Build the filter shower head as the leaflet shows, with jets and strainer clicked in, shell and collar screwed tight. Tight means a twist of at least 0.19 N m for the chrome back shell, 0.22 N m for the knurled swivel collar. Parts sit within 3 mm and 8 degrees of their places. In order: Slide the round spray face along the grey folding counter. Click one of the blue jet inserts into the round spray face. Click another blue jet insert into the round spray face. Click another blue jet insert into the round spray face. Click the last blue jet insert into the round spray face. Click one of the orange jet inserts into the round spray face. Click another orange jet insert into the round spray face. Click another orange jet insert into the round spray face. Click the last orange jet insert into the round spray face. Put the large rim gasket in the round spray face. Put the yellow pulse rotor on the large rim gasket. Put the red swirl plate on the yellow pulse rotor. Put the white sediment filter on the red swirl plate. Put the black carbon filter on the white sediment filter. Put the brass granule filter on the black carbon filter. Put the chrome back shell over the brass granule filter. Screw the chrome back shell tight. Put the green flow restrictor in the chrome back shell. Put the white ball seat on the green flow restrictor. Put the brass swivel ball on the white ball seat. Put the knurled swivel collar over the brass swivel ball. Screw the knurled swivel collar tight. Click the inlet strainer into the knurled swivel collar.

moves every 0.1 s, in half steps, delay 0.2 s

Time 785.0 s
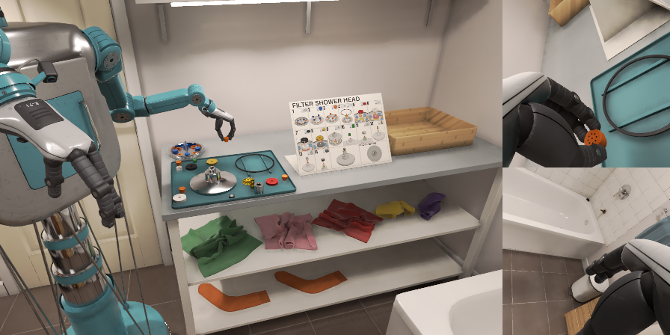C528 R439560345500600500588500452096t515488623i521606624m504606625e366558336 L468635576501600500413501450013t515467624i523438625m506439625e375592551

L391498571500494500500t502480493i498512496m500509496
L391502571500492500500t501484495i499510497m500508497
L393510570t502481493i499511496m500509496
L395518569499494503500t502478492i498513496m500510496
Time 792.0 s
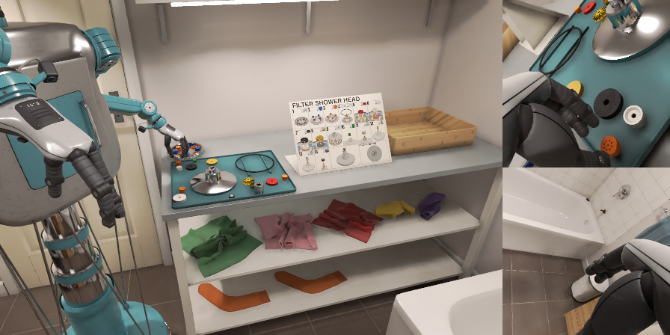C528 R439560345500600500588500452096t515488623i521606624m504606625e366558336 L414654575500600500400500506028t515475624i524432626m506432626e338577541

hold
L500514500500502500500
L499526498
L501530497
L500526500
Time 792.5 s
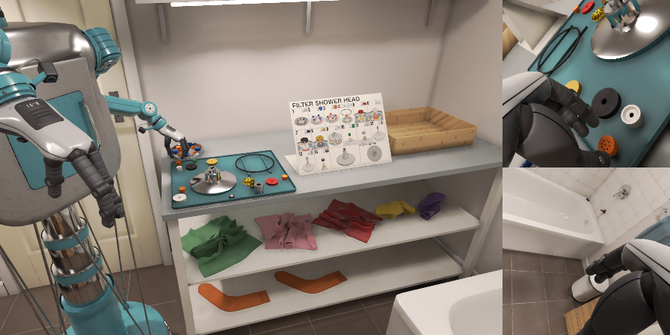C528 R439560344500600500588500452096t515488623i521606624m504606625e366558336 L414655574500600499400500507028t515475624i524432626m506432626e338577541

L500520500
L500514500
L500508500
hold
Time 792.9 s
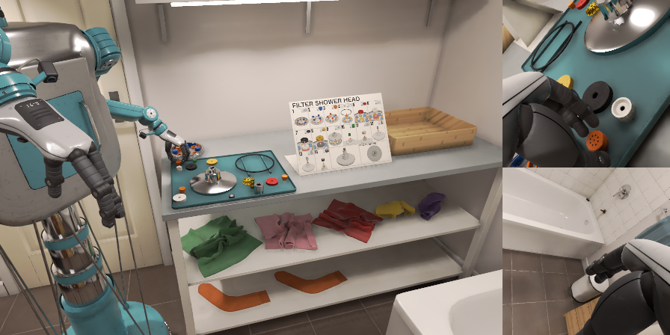C528 R439560345500600500588500452096t515488623i521606624m504606625e366558336 L414660574500600499400500507028t515475624i524432626m506432626e340580541

hold
Lt500497500i500504500m500504500
Lt500495500i500506500m500506500
Lt500495500i500506500m500506500
Lt500495500i500507500m500506500
